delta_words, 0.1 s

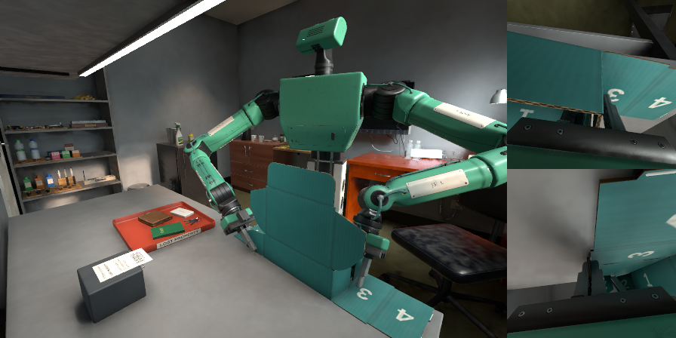R -5 411 661, 53 65 -54, 70 3 71, 2. L 239 405 506, -36 88 -31, 66 0 -75, 34. Base. Camera 429, 0 23 97, 100 2 0

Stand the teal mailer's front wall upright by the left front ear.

R left 2 down 7 away 1 tipaway 1 tipleft 1 close 2 L left 9 down 9 near 8 tipaway 0 close 17 B500500500
